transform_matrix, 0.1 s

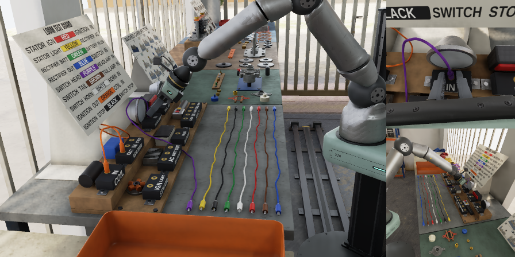R 573 -454 94, 49 -47 -74, -69 -72 0, 20. Base. Camera 1241 560 527, -59 -71 -39, -75 65 -5
matrix: 0.530 -0.692 0.489 0.573 -0.509 -0.722 -0.469 -0.454 0.678 -0.001 -0.735 0.094; gripper: 0.020
base: 0.000 0.000 0.000

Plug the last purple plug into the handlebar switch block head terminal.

matrix: 0.538 -0.702 0.467 0.568 -0.531 -0.712 -0.459 -0.448 0.655 0.000 -0.756 0.113
